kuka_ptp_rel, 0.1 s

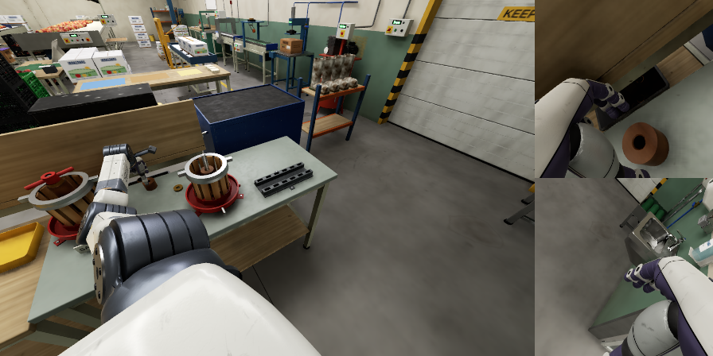R joints 112 67 -60 90 -96 106 -159, 491 -426 548, 0 0 -100, 100 0 0, 96, tips 15 -12 123, 21 106 124, 4 106 125, -13 107 122, -28 104 102. L joints -30 52 73 50 38 -56 9, 91 918 69, 1 0 -100, -17 -99 0, 72, tips 15 -3 125, 24 -90 126, 6 -91 126, -10 -40 66, -21 -40 59. Torso joints 731. Head 50 43. Camera 104 63 649, 48 56 -68, 76 -65 0

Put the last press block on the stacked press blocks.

L: PTP_REL {A1 0.66, A2 0.09, A3 -0.68, A4 -1.08, A5 0.01, A6 0.91, A7 -0.32}
L: GRIP(67.5)
L: SET_thumb({thumb_x -0.1, thumb_y -2.9, thumb_z 0.0})
L: SET_index({index_x 0.0, index_y 4.2, index_z 0.0})
L: SET_middle({middle_x 0.0, middle_y 5.2, middle_z 0.0})
L: SET_little({little_x -0.5, little_y 1.1, little_z 1.4})
